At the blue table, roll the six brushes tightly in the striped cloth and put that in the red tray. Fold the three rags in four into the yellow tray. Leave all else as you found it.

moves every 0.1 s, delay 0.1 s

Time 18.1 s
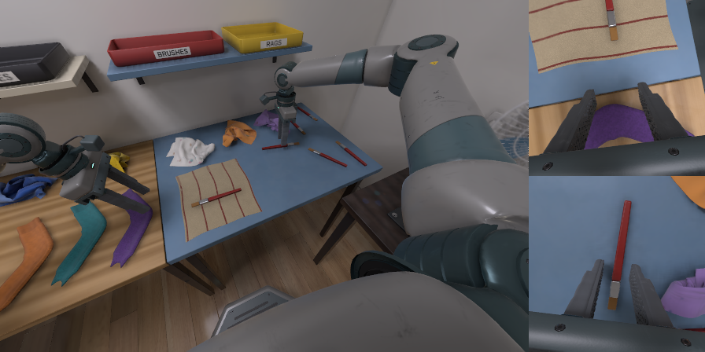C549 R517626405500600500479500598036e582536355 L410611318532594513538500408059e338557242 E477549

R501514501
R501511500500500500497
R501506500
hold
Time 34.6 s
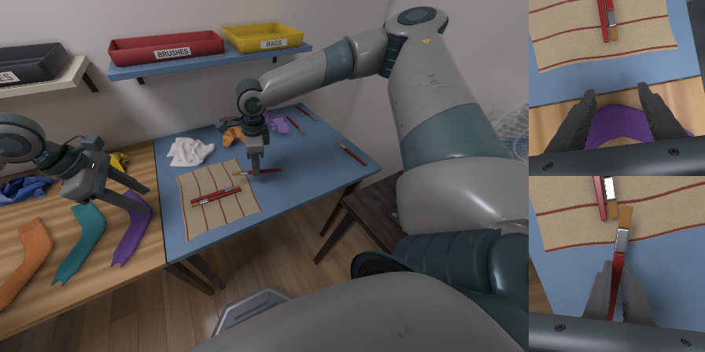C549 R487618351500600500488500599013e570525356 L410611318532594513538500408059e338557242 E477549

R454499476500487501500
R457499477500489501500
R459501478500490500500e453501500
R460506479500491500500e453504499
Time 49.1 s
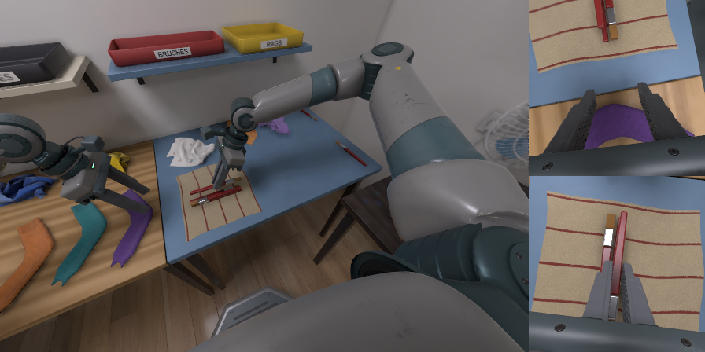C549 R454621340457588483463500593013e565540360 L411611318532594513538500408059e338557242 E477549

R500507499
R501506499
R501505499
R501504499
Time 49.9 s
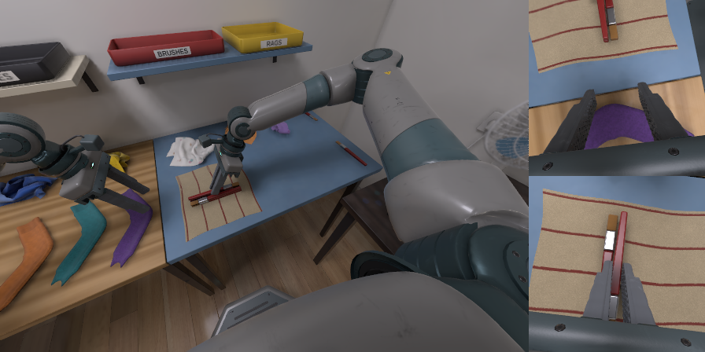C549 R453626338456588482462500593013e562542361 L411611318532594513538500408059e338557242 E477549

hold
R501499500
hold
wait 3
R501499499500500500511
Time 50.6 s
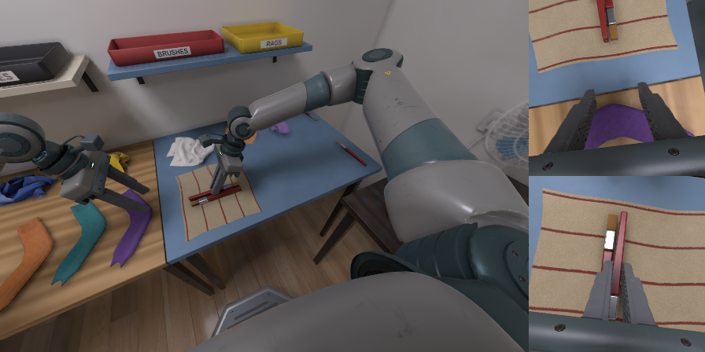C549 R453626339456588482462500593013e562542360 L411611318532594513538500408059e338557242 E477549

hold
hold
hold
hold
R504483501500500500504
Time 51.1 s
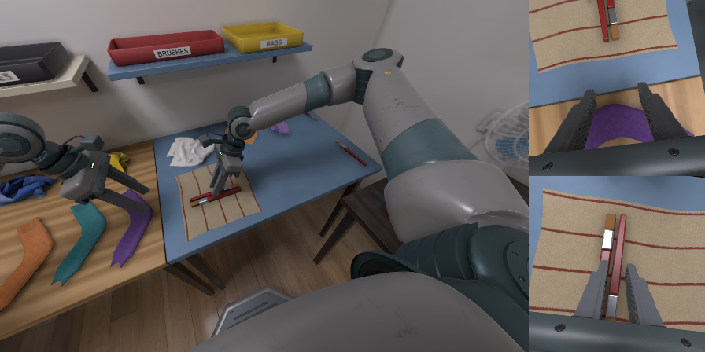C549 R453626339457588482462500593024e562542360 L411611318532594513538500408059e338557242 E477549

R507468502500500500506
R511468505
R515481506500501500500
R519491511500503501500e522497496
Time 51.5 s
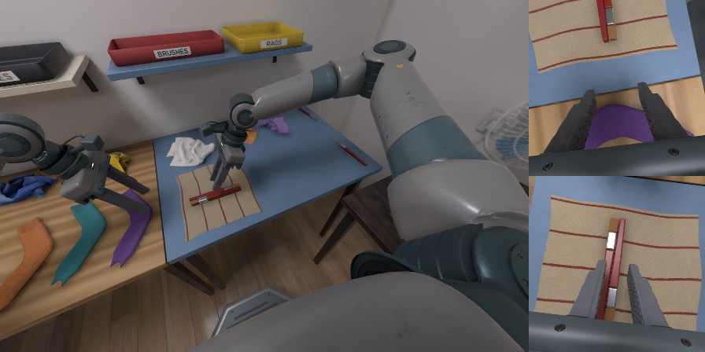C549 R455617340457588482462500593030e566539360 L411611318532594513538500408059e338557242 E477549

R523494515500506501500e526498495
R528495520500508501500e532500493
R531495522500509501504e536501491
R535495526500510502500e541501488
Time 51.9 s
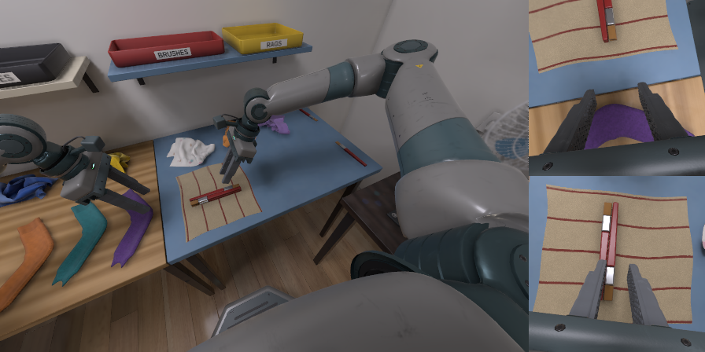C549 R464616346454588486469499595030e575538358 L411612318532594513538500408059e338557242 E477549

R537495529500512502500
R540496533500513502500
R542497535500514502500
R544497537500515502500
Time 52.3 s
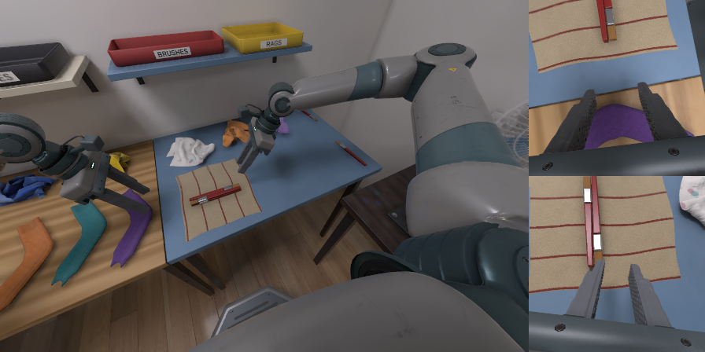C549 R477614357450586493484499599034e591538353 L410611318532594513538500408059e338557242 E477549

R545497538500516502500e541504479
R546497540500516502500
R545497541500516502503
R545497541500517502500
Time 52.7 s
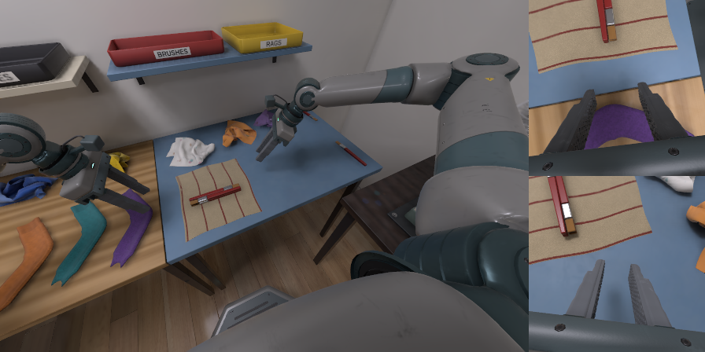C549 R493613371447585503504499600034e607541345 L410611318532594513538500408059e338557242 E477549

R545497542501517502500
R544497541501517503500e525505481
R543498541501516503500
R541498541501515502500
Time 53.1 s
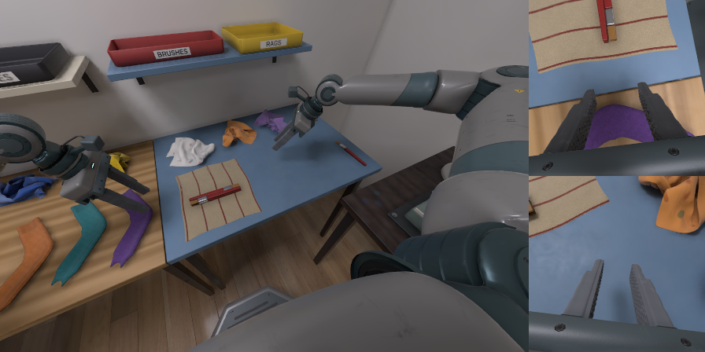C549 R510613386446583514524500597037e618544337 L410611318532594513538500408059e337557242 E477549

R538499540501515502500
R535498538501514502500
R532499537501513502500
R530499537501512502500e502501498
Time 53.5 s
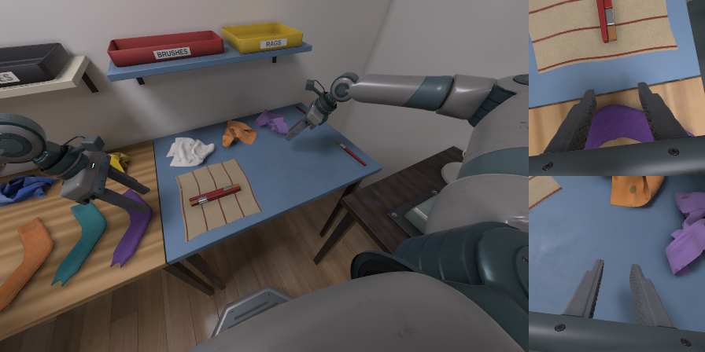C549 R523613401447581524542500591037e624546332 L410611318532594513538500408059e337557242 E477549

R527500538501512502500e499500501
R526501541502512502500e496501504
R525503544502511502500e493503507
R524505547503511502500e490502509
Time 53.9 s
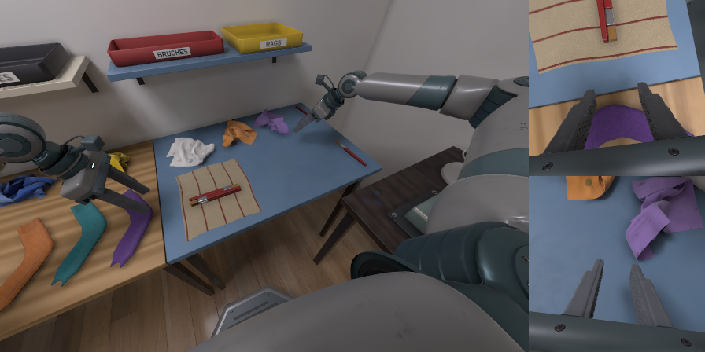C549 R534613416449580533554501584037e625546331 L410611318532594513538500408059e337557242 E477549

R523505549503512502500e487504512
R521506551503512502500e484505514
R521506552503512502500
R520508552504512502500
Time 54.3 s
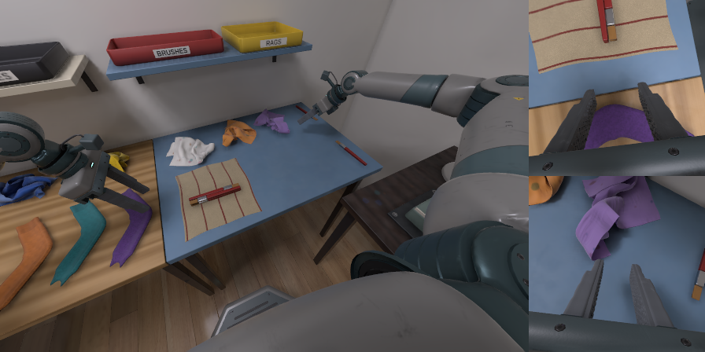C549 R542615434452577542566500575037e621547335 L410611318532594513538500408059e337557242 E477549

R519509551504512502503
R517509550504511503500
R516508548504510503500
R515508545503510502500
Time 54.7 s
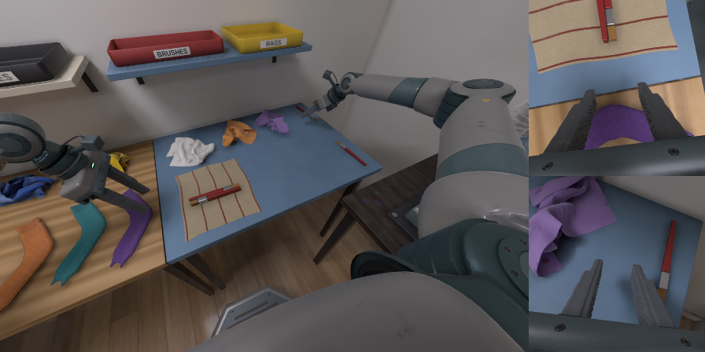C549 R549619453456574551575500566040e613551341 L410611318532594513538500408059e337557242 E477549

R513507542503510502500
R511506538503509501500e468513518
R510506534503507501500e467512517
R509504528503506501500
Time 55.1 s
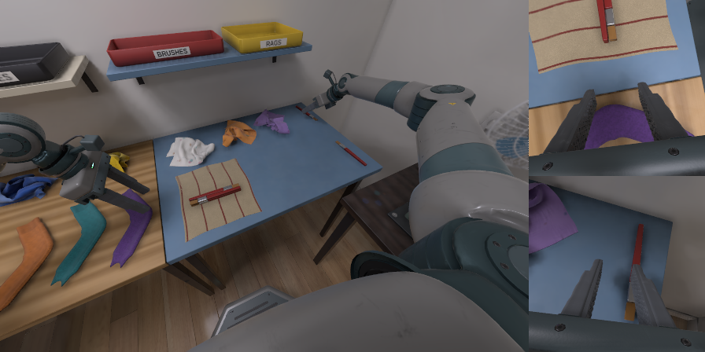C549 R554622468460571558582500557040e603557347 L410611318531594513538500408059e337557242 E477549

R507503521502505501500
R505501512
hold
hold
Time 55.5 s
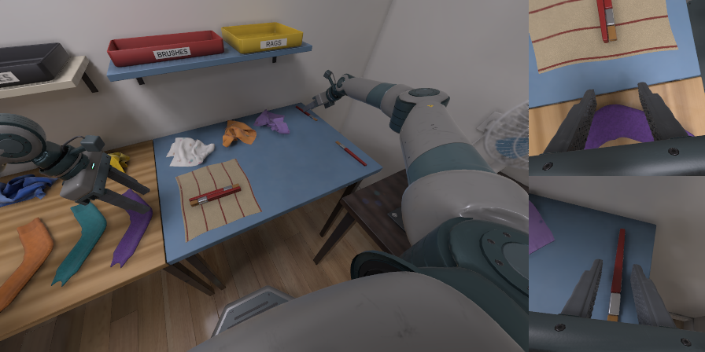C549 R557624475462570561585500553040e595560351 L410611318532594513538500408059e338557241 E477549

hold
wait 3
R498498498
hold
hold
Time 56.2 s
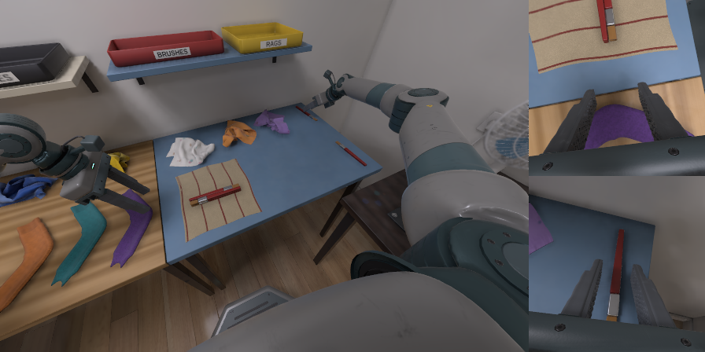C549 R557624476462570561585500553040e595560352 L410611318532594513538500408059e337557242 E477549

hold
R500501499
R500504500500500500497
R499508501
R498510502500500500497
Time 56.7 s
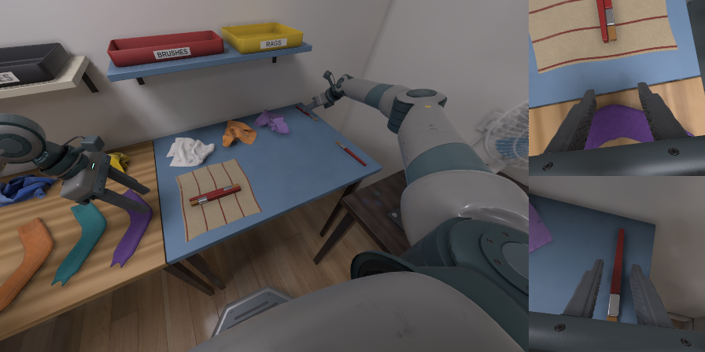C549 R557625476462570561585500553037e594561352 L410611318532594513538500408059e337557242 E477549

R498510502
R498510502
R500508501
R499506501
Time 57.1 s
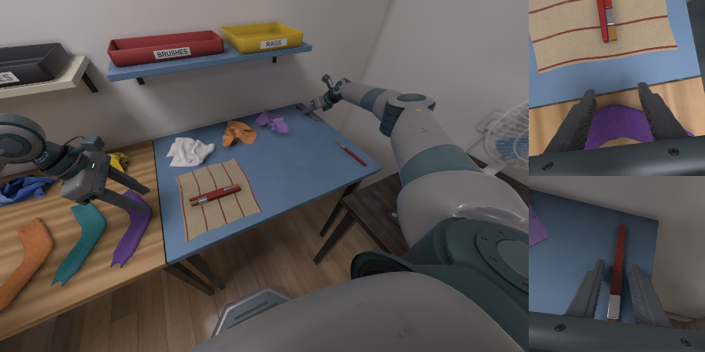C549 R556629477462570561585500553035e591564353 L410611318532594513538500408059e338557242 E477549

R499503500
hold
hold
hold
R500500498500500500495
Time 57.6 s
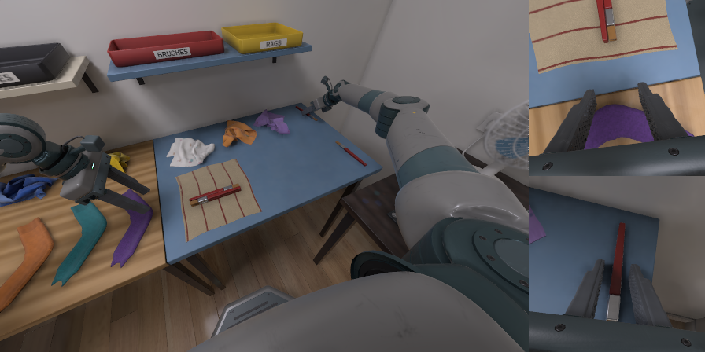C549 R556631478462570561585500553035e589566354 L410611318532594513538500408059e338557242 E477549

hold
hold
R500500498500500500495
hold
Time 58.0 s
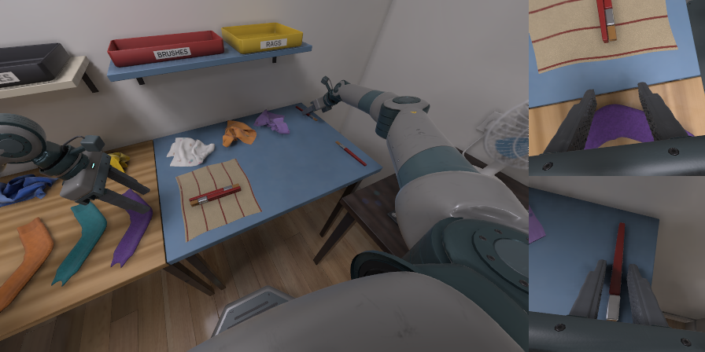C549 R556631478462569561585500553026e589566354 L410611318532594513538500408059e338557242 E477549

R500500498500500500495
hold
R499500498500500500495
hold
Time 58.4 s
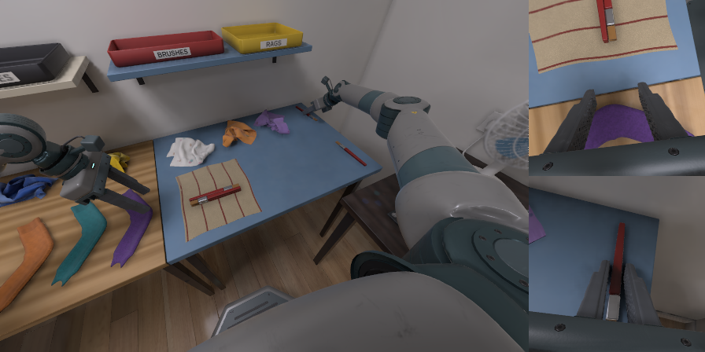C549 R556631478462569561585500553017e589566353 L410611318532594513538500408059e338557242 E477549

R499500498500500500495
hold
R500500499500500500496
hold
R500500499500500500496
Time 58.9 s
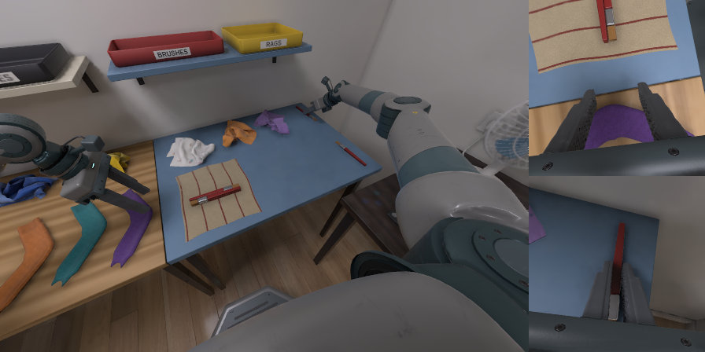C549 R556631478462569562585500553013e589566353 L410611318532594513538500408059e338557242 E477549

hold
R499500498500500499505
hold
hold
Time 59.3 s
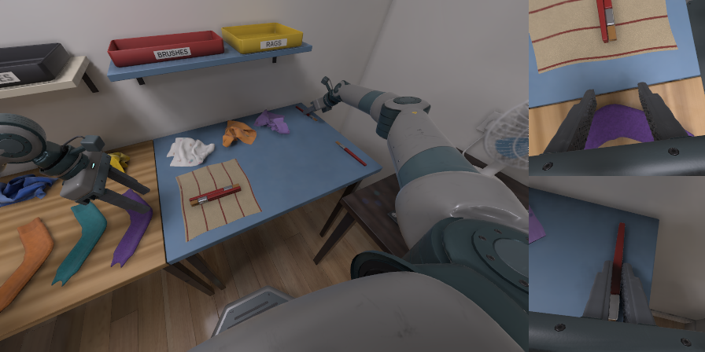C549 R556631478462569562585500553013e589566353 L410611318532594513538500408059e338557242 E477549

hold
R502488494
R504477489
R506467484
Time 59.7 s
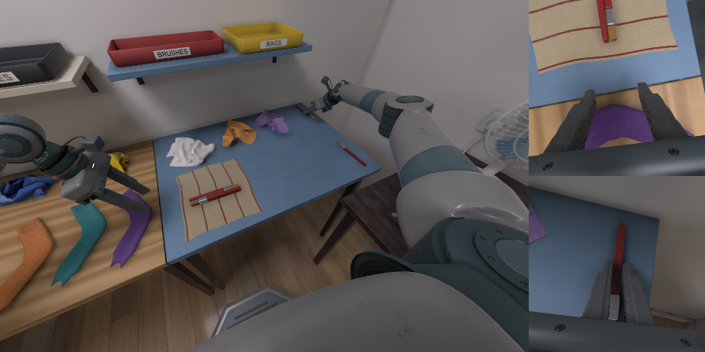C549 R557629477463569562585499552013e590565353 L410611318532594513538500408059e338557241 E477549

R507467480
R505474478500499501500e527480487
R502482476500498501500
R498488473499496500500
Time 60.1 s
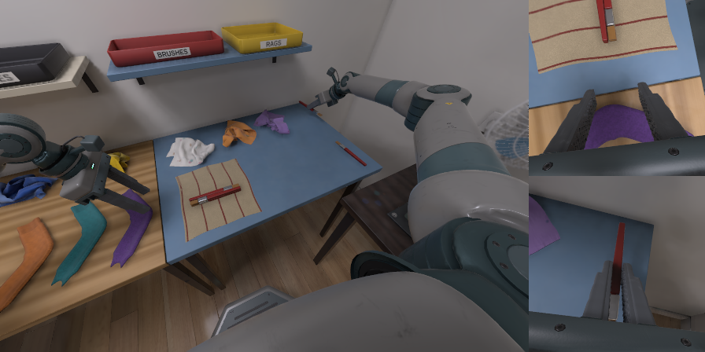C549 R559619471462569562585500553013e602557348 L410611318532594513538500408059e337557242 E477549

R493490469499494500500
R488491464500493500500
R483490461500491500500
R478491458500490500500
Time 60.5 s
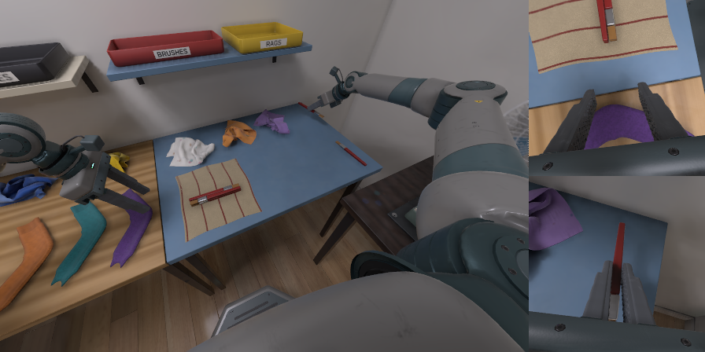C549 R556616459458569559581500558013e611552342 L410611318532594513538500408059e337557242 E477549

R475491456499488500500e517494486
R472493453499487500500e515495488
R470494452500486501500e514495488
R467495450500486501500e512499490
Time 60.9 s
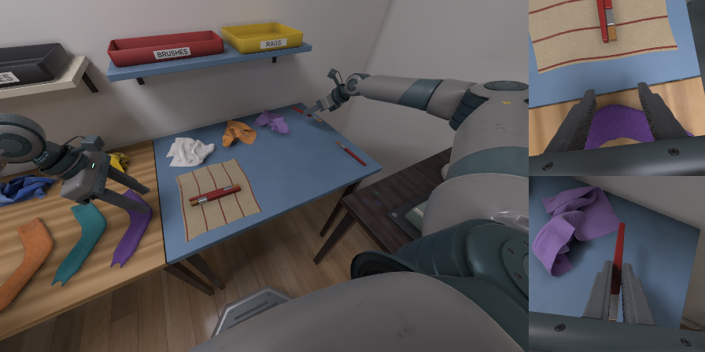C549 R547613444450570552572499569013e619550336 L410611318532594513538500408059e337557242 E477549

R466494450500486500500
R464495450499485500500
R464496450499485500500
R464497451499485501500
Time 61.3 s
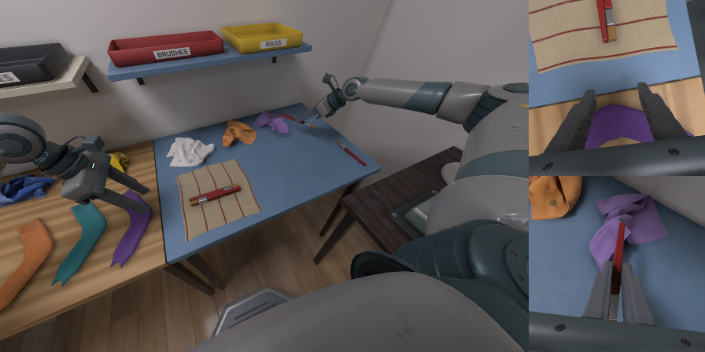C549 R534612426442570543559499581013e624549332 L410611318532594513538500408059e337557242 E477549

R465497453500485500500
R467497455500486500500e498497501
R467497456500486500500
R468498458500487501500
